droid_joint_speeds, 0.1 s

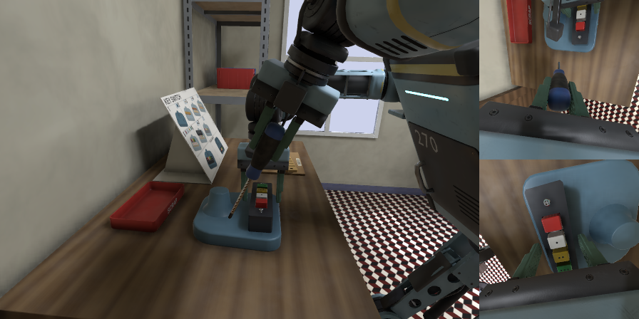R joints 116 8 -96 86 -89 85 -12, 487 26 75, -1 0 -100, 100 0 -1, 66. L joints 151 54 -109 123 95 -69 145, 483 199 241, 38 -18 -91, -89 20 -41, 29. Torso joints 406. Base. Camera 487 644 364, 8 -95 -31, -100 -9 2

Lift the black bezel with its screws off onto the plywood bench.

[-0.09, -0.02, -0.06, -0.04, -0.08, -0.08, 0.00, 0.40, 0.00, 0.00, 0.00, 0.00, 0.00, 0.00, 0.00, 1.00, 0.000, 0.000, 0.000, 0.00]
